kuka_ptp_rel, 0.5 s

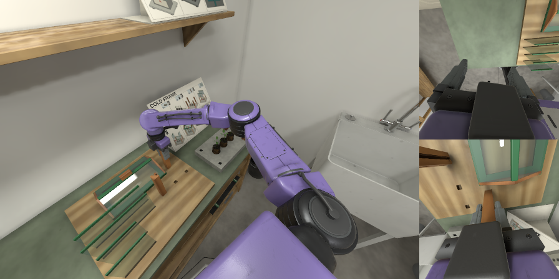R joints 96 26 73 73 -53 -93 -33, 596 -141 129, 0 0 -100, 96 27 0, 27. L joints 170 79 37 103 -12 -148 82, 400 441 380, 0 0 -100, 0 -100 0, 94. Torso joints 828. Base. Head -37 46. Camera 115 -48 685, 56 -42 -72, -60 -80 0

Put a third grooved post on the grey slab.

R: PTP_REL {A1 5.80, A2 1.39, A3 -0.64, A4 1.60, A5 5.73, A6 -4.51, A7 4.87}
R: GRIP(0.0)
L: PTP_REL {A1 0.14, A2 0.06, A3 -0.06, A4 0.08, A5 0.10, A6 -0.13, A7 0.15}
